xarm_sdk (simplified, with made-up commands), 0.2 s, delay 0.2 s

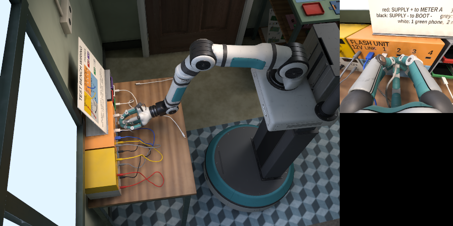R 783 -20 909, 97 16 -20, -7 -60 -80, 8, tips 0 -10 145, 10 -3 146, 9 12 147, -7 9 147, -12 -6 147. Base. Camera 626 781 2360, -5 -49 -87, -99 11 0
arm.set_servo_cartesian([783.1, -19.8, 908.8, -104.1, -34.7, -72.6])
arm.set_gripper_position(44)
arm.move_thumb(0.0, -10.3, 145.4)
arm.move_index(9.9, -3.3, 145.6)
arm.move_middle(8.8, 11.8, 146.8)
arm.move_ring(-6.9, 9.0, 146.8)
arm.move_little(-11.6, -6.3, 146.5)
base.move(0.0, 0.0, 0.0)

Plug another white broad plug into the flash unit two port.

arm.set_servo_cartesian([790.1, -20.2, 907.1, -97.5, -34.5, -80.0])
arm.set_gripper_position(0)
arm.move_thumb(0.0, -3.7, 141.8)
arm.move_index(-0.6, 0.2, 139.4)
arm.move_middle(0.0, 0.9, 139.4)
arm.move_ring(1.8, -2.2, 139.2)
arm.move_little(0.7, 0.6, 139.1)
